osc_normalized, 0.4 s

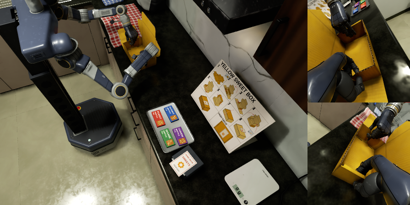R 507 -145 47, 2 -3 -100, 8 100 -3, 5, tips 14 35 123, 23 54 123, 6 56 122, -10 44 55, -22 42 50. L 496 80 42, -9 -4 -100, -24 97 -2, 0, tips 18 -36 106, 19 -50 107, 6 -45 63, -10 -43 55, -22 -41 51. Base. Camera 129 -1045 1067, 24 48 -84, 90 -44 0

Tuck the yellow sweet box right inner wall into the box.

[-0.007, 0.003, -0.038, -0.007, 0.006, 0.002, 0.99, 0.000, 0.000, 0.000, 0.000, 0.000, 0.000, 0.000, 0.000, 0.000, 0.000, 0.000, 0.000, 0.000, 0.000, 0.000, -0.001, 0.002, 0.001, 0.000, 0.000, 0.000, 1.00, 0.000, 0.000, 0.000, 0.000, 0.000, 0.000, 0.000, 0.000, 0.000, 0.000, 0.000, 0.000, 0.000, 0.000, 0.000, 0.000, 0.000, 0.000]
